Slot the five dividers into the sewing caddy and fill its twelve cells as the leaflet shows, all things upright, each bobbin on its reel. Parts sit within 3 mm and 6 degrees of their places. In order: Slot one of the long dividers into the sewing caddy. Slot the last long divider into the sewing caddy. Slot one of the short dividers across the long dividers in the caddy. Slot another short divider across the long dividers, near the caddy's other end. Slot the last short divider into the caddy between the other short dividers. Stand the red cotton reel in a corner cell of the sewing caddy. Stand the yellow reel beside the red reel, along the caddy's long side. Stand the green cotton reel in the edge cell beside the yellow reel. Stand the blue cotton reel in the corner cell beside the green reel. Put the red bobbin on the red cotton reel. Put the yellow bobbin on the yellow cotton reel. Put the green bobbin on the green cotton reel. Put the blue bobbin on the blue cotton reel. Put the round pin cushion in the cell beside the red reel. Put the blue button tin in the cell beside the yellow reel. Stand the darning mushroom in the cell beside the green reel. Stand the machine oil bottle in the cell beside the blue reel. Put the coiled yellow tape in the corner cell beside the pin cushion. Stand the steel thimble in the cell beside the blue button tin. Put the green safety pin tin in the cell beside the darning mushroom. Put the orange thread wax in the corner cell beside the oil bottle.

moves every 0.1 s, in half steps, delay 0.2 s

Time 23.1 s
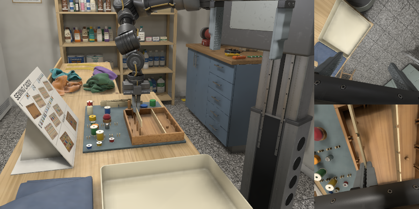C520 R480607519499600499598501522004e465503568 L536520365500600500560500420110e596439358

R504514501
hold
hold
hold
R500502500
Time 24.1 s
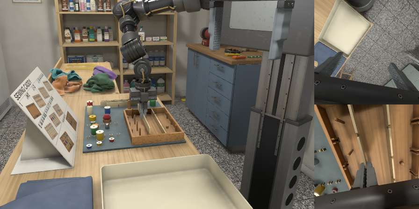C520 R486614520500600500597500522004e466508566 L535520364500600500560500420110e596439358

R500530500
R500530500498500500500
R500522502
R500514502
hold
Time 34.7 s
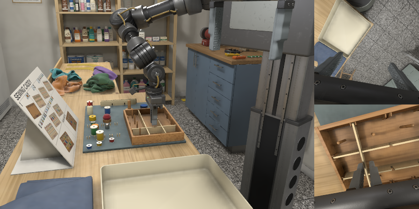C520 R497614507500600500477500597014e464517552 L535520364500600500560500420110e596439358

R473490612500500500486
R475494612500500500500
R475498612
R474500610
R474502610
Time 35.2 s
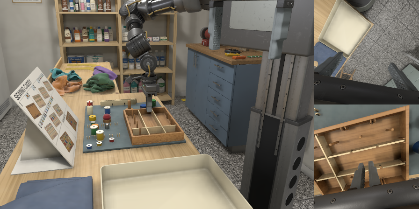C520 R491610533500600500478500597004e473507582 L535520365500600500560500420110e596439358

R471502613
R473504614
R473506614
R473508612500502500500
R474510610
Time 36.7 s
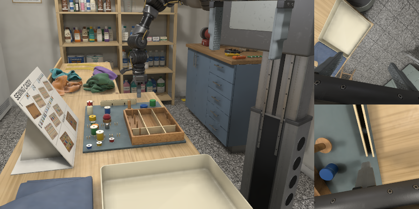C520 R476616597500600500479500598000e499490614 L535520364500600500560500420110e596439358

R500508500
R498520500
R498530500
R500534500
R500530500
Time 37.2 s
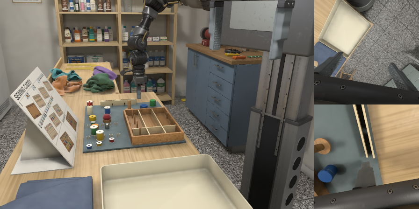C520 R476618597500600500479500598000e498491613 L536520364500600500560500420110e596439358

R500522500
R502512500
R500506500
R493502498
R489500497
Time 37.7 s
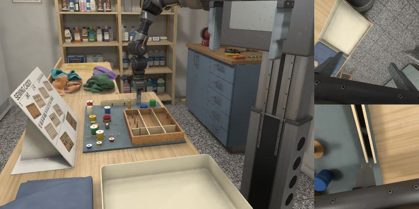C520 R476624597500600500479500598000e494495609 L535520365500600500560500420110e596439358

R482498494
R478498495
R476500496
R476500496
R478500493
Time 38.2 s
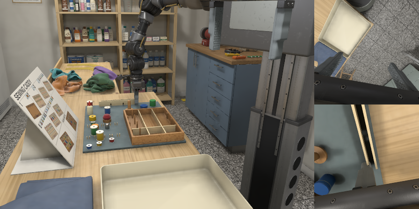C520 R472624596500600500479500598000e492496608 L535520364500600500560500420110e596439358

R480500495
hold
R500498500
R504488501
R504476501
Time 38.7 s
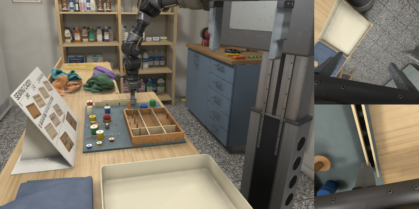C520 R467624595500600500479500598000e491497606 L535520364500600500560500420110e596439358

R502460501
R500454500
R500466500
hold
hold
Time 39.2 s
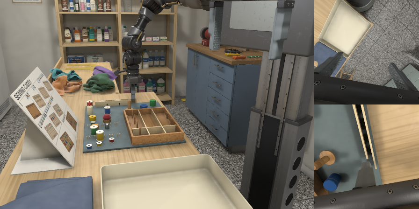C520 R468616596500600500479500598000e495493610 L535520364500600500560500420110e596439358

hold
hold
R500486502500500500520
R501476506
R499480519
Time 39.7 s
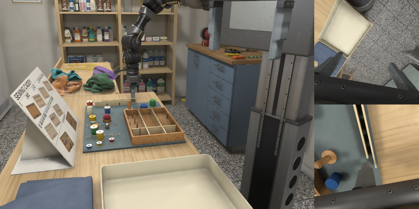C520 R468616595500600500479500598000e496492611 L535520365500600500560500420110e596439358

R496496526500498500500
R496510526
R498518517500498500500
R500514506
hold
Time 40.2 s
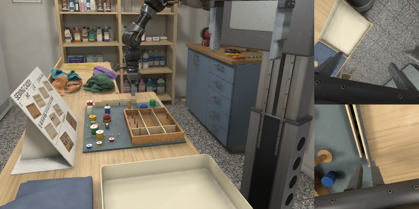C520 R467614600500600500478500598020e498491613 L536520365500600500560500420110e596439358

hold
R502500500
hold
R500506500
R500514498
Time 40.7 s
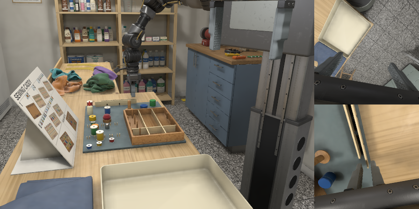C520 R467615601500600500477500597020e497491612 L536520364500600500560500420110e596439358

R500522498
R500528500
R500530500
R500526500
R500516500
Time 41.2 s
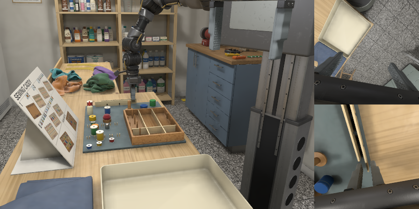C520 R467620600500600500477500597020e494494610 L535520364500600500560500420110e596439358

R500508500
hold
hold
hold
R500500500500500500480
hold
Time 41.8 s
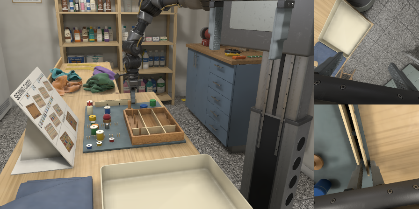C520 R467623600500600500477500597020e492496608 L535520364500600500560500420110e596439358

hold
hold
hold
hold
R500490500
R500472500
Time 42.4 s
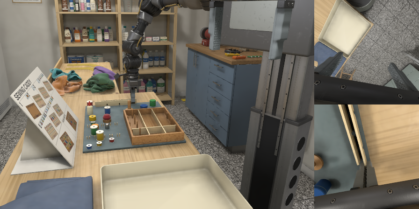C520 R467623600500600500477500597003e492496608 L535520364500600500560500420110e596439358

R506452492
R516438481
R533436459
R547444434
R561458416
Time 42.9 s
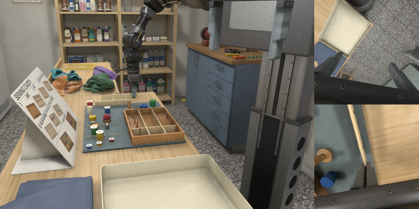C520 R469613598500600500477500597003e497491612 L535520365500600500560500420110e596439358

R565468407
R567478407
R568486404
R568492404
R570496404
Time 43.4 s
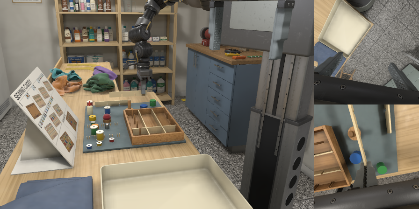C520 R484604577500600500477500597003e501487615 L535520364500600500560500420110e596439358

R568504404
R568512404
R564520411e430568421
R555530426e435566415
R538534447
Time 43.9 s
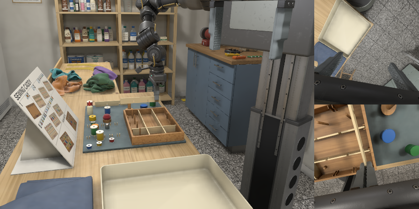C520 R501605553500600500478500597003e489498605 L536520364500600500560500420110e596439358

R523534469
R511526487
hold
R500504500
hold
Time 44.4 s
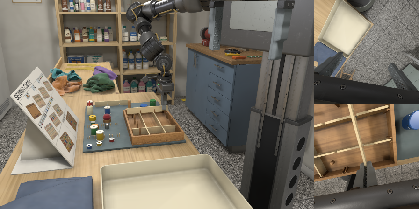C520 R508613543500600500477500597003e478510590 L535520364500600500560500420110e596439358

hold
hold
hold
R500502502
R500506502
R502510501
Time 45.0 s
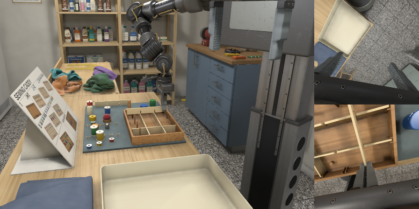C520 R508613543500600500477500597003e478510590 L535520364500600500560500420110e596439358

R502512500
R500518500
R500526500
R500530500
R500528500
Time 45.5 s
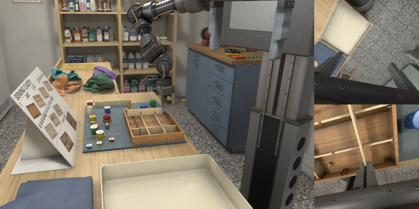C520 R508616543500600500478500597003e479512589 L535520364500600500560500420110e596439358

R500520500
R500512500
hold
hold
R500500500
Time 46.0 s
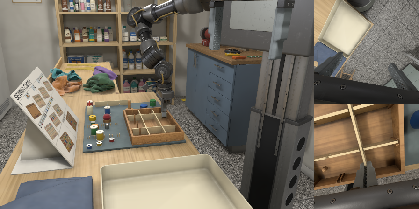C520 R508622543500600500477500597003e479515588 L535520364500600500560500420110e596439358

hold
hold
R500500500500500500511
hold
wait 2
R500490500
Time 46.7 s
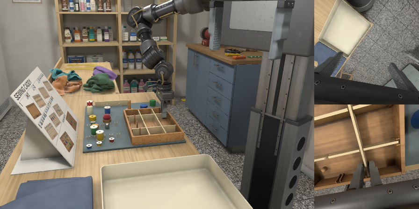C520 R508622543500600500477500597014e479515588 L535520364500600500560500420110e596439358

R500474500
R493458504
R481450515
R458454531
R434464548
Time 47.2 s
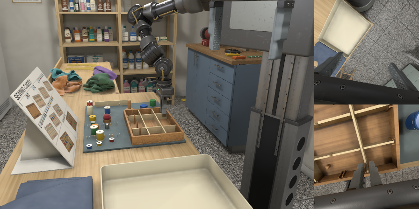C520 R507616544500600500477500597014e479513590 L535520364500600500560500420110e596439358

R416474561
R408480567
R405486565500502500506
R405490565
R407494565
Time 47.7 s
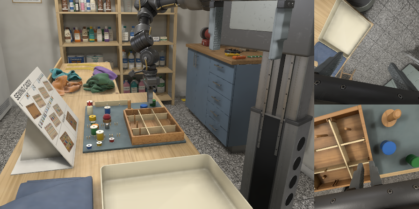C520 R489608557500600500477500597014e487499603 L535520365500600500560500420110e596439358

R407498565500500502500
R406502567
R406504567
R406508567
R407512565
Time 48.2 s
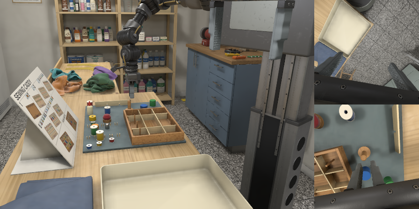C520 R466608574500600500478500598020e492493608 L536520364500600500560500420110e596439358

R414518561
R425522552
R444526539e474518470
R465528525
R482520511
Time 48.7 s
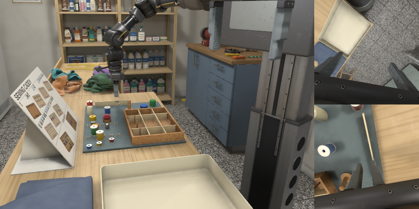C520 R445612589500600499478501598020e487497603 L535520364500600500560500420110e596439358

hold
R498502500
hold
hold
R502508500
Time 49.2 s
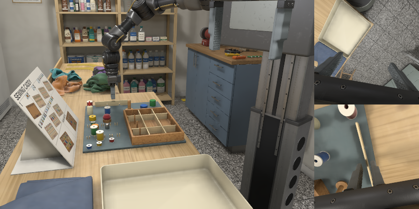C520 R441615591500600500478500598020e484500599 L535520364500600500560500420110e596439358

R502518500
R502528500
R500530500
R500526500
R500520500
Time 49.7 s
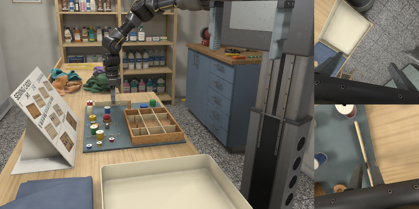C520 R442619591500600500478500598020e483502598 L535520364500600500560500420110e596439358

R500512500
R500506500
hold
hold
R500500500500500500480
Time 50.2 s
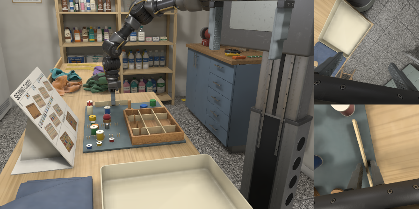C520 R442623591500600500478500598020e482505595 L535520364500600500560500420110e596439358

hold
hold
hold
R500496500
R501480498
R504460493
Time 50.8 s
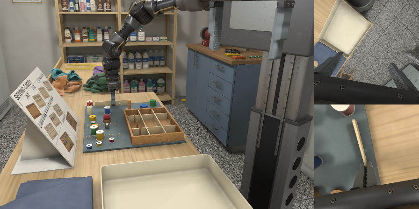C520 R442623591500600500478500598004e481505595 L535520364500600500560500420110e596439358

R519438477
R536426456
R551428433
R562444420
R568460410
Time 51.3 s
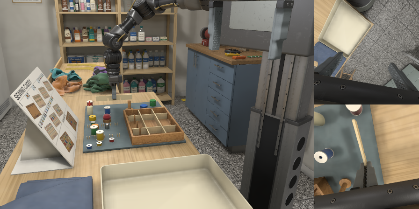C520 R444615588499600500478500598003e486498602 L535520365500600500560500420110e596439358

R571472406
R570480404
R573486405
R573492405
R575498405
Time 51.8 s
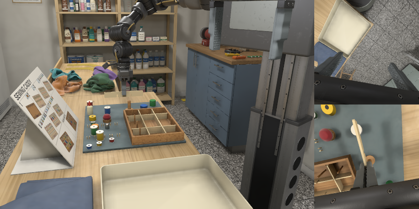C520 R459603567499600500478500598003e488494604 L535520364500600500560500420110e596439358

R572506403e453526444
R572510403
R570516404
R571524407
R562532420
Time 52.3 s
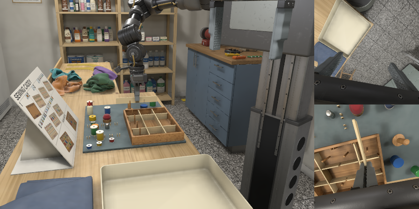C520 R479602541499600500478500598003e478500593 L536520365500600500560500420110e596439358

R552538435
R533538459
R517532477
R506520492
hold
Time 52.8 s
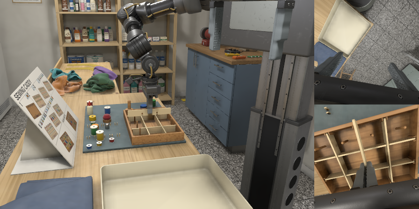C520 R493610522500600500478500598003e469513572 L535520364500600500560500420110e596439358

hold
hold
hold
R500502502
R500506502500498500500
R500510502e500500498
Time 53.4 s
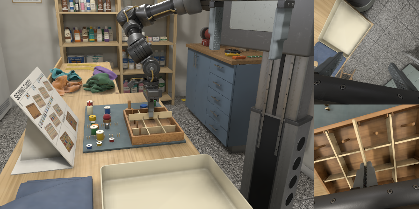C520 R494613521500600500478500598003e469515571 L535520364500600500560500420110e596439358

R502514500e499502496
R502520500
R502526500
R500528500
R500528500
